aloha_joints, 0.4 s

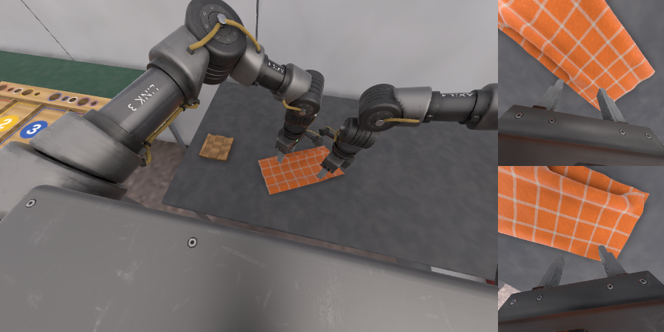R joints 96 29 -114 113 -68 -4 114, 469 -206 856, 1 1 -100, 84 -54 1, 64. L joints 99 -13 -123 77 -57 17 60, 508 -52 856, -1 -1 -100, -84 54 0, 64. Torso joints 723. Base. Head 12 60. Camera 115 14 1402, 49 10 -87, 21 -98 0
[1.734, -0.228, -2.146, 1.346, -0.989, 0.295, 1.045, 0.58, 1.667, 0.508, -1.990, 1.965, -1.181, -0.074, 1.992, 0.58, 0.723, 0.000, 0.000, 0.000, 0.210, 1.048]

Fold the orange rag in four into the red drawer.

[1.666, -0.313, -2.134, 1.136, -1.039, 0.336, 0.639, 0.60, 1.623, 0.459, -1.968, 2.028, -1.199, -0.145, 2.399, 0.61, 0.722, 0.000, 0.000, 0.000, 0.210, 1.048]
